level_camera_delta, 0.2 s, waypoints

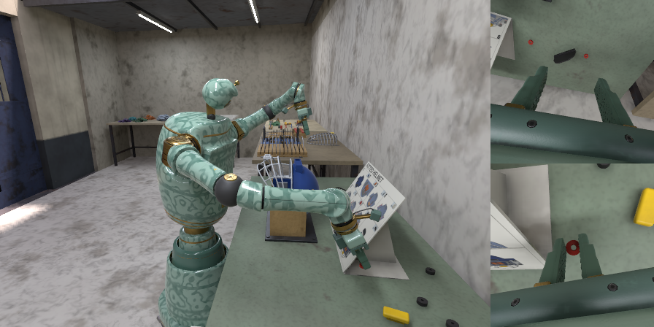R 334 486 702, 46 89 -1, -1 -1 -100, 18. L 309 210 1406, 26 97 -4, 12 0 99, 63. Base. Camera 1327, 0 26 97, 100 2 0

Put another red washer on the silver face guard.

R483459533501482501482 L500500500 B500500500
